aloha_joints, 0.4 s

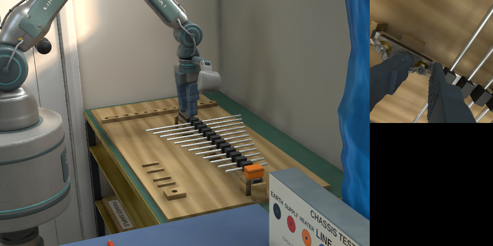R joints -5 37 105 0 38 165, 572 48 97, 0 0 -100, 34 -94 0, 29. Torso joints 147. Base. Camera 177 -1748 707, 19 92 -33, 97 -22 -5
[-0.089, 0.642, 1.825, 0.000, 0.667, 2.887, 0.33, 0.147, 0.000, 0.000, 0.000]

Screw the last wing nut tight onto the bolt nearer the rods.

[-0.089, 0.643, 1.822, -0.001, 0.672, 2.891, 0.44, 0.147, 0.000, 0.000, 0.000]
